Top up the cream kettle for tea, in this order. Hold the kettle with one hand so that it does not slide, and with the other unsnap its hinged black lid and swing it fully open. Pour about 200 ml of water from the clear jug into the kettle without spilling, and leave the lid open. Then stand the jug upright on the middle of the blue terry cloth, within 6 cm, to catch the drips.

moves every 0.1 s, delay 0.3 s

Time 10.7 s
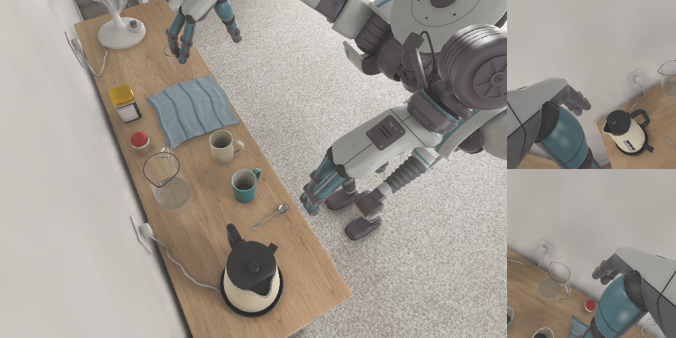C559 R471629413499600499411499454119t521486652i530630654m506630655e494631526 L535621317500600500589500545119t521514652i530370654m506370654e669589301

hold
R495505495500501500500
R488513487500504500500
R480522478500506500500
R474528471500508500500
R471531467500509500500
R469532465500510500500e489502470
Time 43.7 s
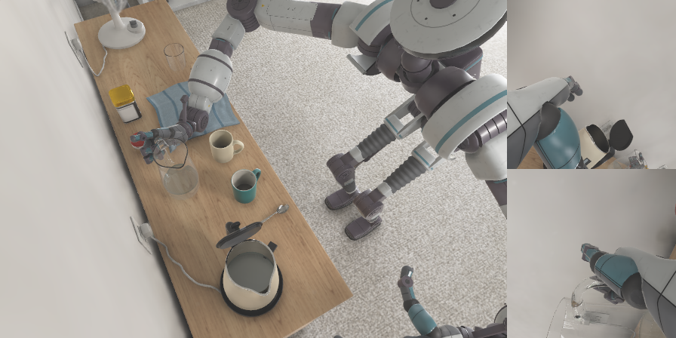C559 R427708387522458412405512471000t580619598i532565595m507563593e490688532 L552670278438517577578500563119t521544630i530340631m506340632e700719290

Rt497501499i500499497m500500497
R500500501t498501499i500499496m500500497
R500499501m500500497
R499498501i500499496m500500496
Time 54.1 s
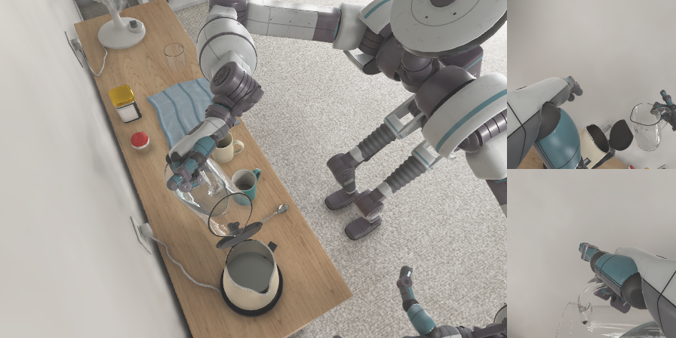C559 R472643318515553417409473467000t585618598i532556581m507556571e478656482 L552670278438517577578500563119t521544630i530340631m506340632e700719290

R503494501508501505500e503481497
R504495500508500505500e503482497
R502495500507500504500e503483497
R502495501507501503500e502487498
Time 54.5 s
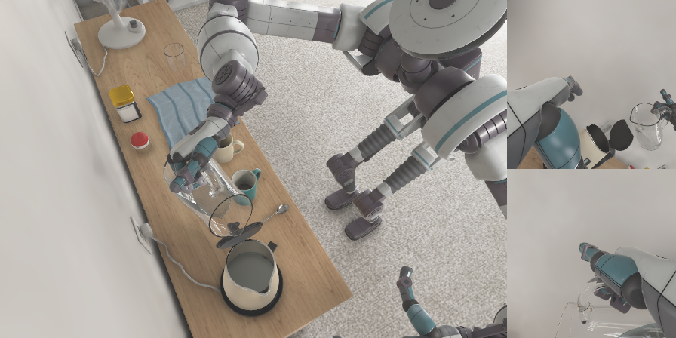C559 R472643318512558419411471466000t585618598i532556581m507556571e478653481 L552670278438517577578500563119t521544630i530340631m506340632e700719289

R502495501507501503500e502488499
R503495500506500503500e503485498
R502498500506500503500e502489500
R502494499505500503500e502489500
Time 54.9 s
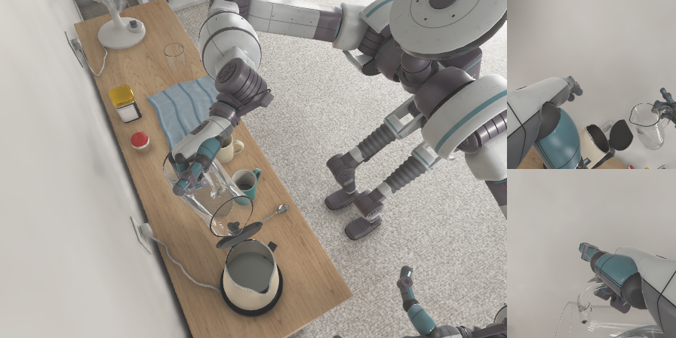C559 R473642318509563423412469465000t585618598i532556581m507556571e479650480 L552670278438517577578500563119t521544630i530340631m506340632e700719290

R502495500506500502500e502489500
R502496501506500502500e502490499
R502494500505500502500e503487498
R501495500505501502500e503487498
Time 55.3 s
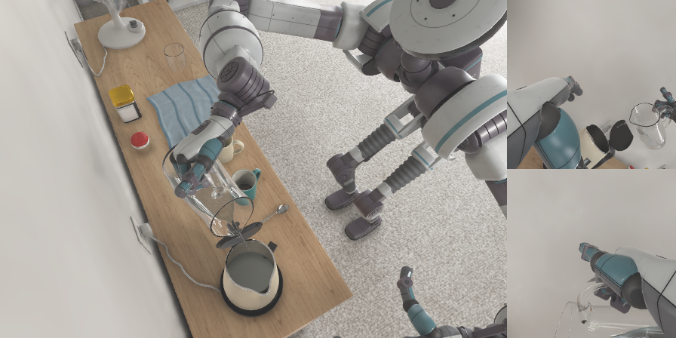C559 R473642317507565424413467464000t585618598i532556581m507556571e479648479 L552670278438517577578500563119t521544630i530340631m506340632e700719290

R502496500506501503500e502490499
R502494501e502490499
R502496501506500502500e502490501
R501496501505500502500e503488499
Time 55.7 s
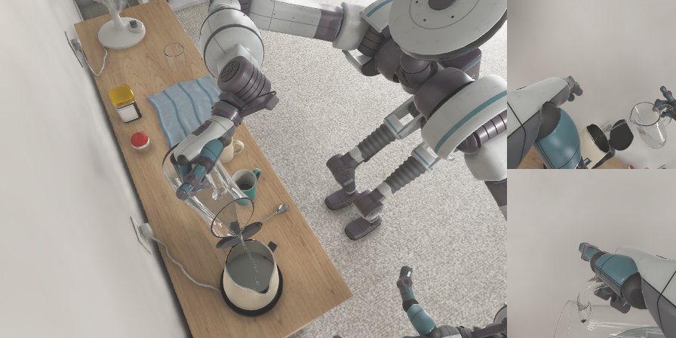C559 R473642317506567426413467463000t585618598i532556581m507555571e480646478 L552670278438517577578500563119t521544630i530340631m506340632e700719289

R501495500505500502500i501501495e503488499
R502495500505500502500e502491499
R502494500505500503500e502491498
R502495501506500503500e503488498
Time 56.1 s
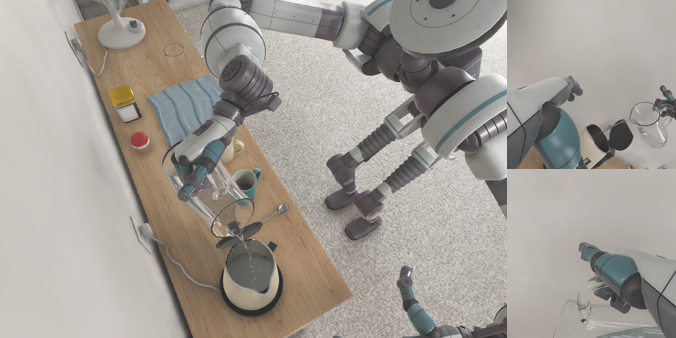C559 R474641317505569428414466462000t585618598i532556581m507555571e480644477 L552670278438517577578500563119t521544630i530340631m506340632e700719290

R502496501e503488499
R503495500505500502500e503488499
R502496500505500502500e503489497
R502496500505500502500e502492499
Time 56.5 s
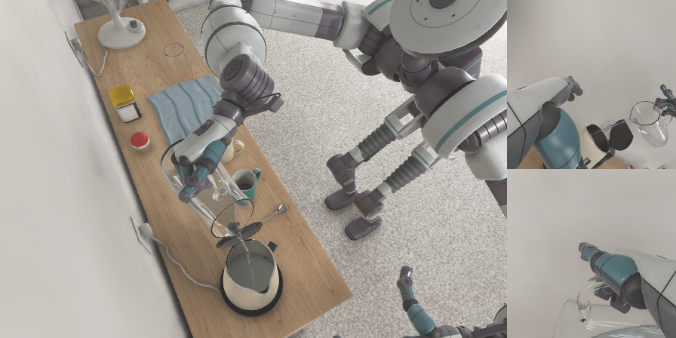C559 R474641316503571430415465461000t585617598i532556581m507555571e480643476 L552670278438517577578500563119t521544630i530340631m506340632e700719290

R502496500505500502500e502492499
R502495501505501502500e502492500
Re502493499
R501496501e502493500
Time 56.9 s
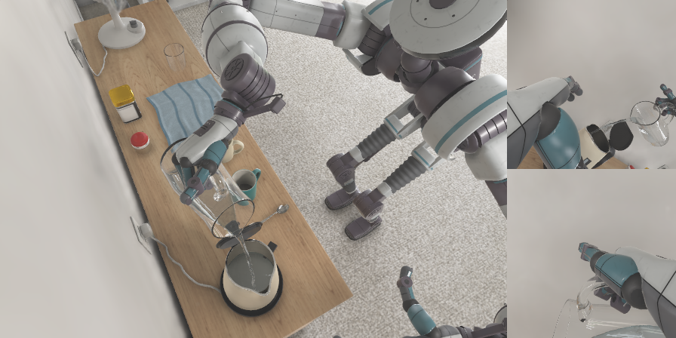C559 R474641316502572431415465460000t586617598i532556580m506555571e481641475 L552670278438517577578500563119t521544630i530340631m506340632e700719290

Re502493501
Re502493502
Re502494502
Re502494502
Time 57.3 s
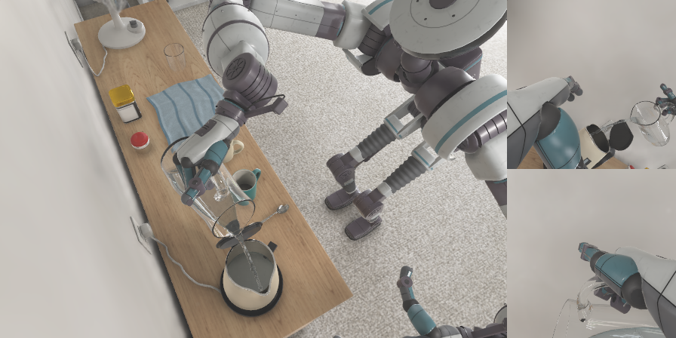C559 R474640316501573432415465461000t586617598i532556580m506555571e481641475 L552670278438517577578500563119t521544630i530340631m506340632e700719290

Re502494502
Re502494502
Re502494502
Re502494502
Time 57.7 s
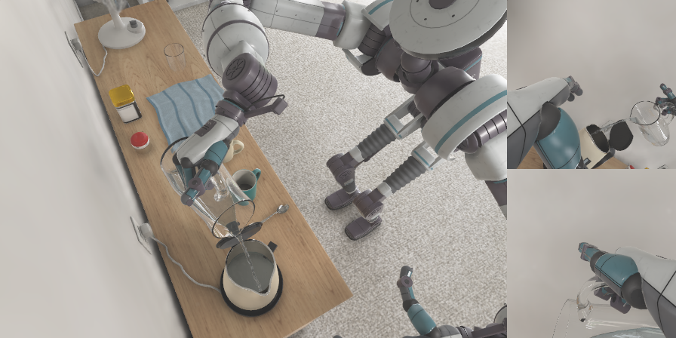C559 R474640316501573432415465461000t586617598i532556580m506555571e481640474 L552670278438517577578500563119t521544630i530340631m506340632e700719290

Re501494502
Re501494502
Re501494502
Re501494502
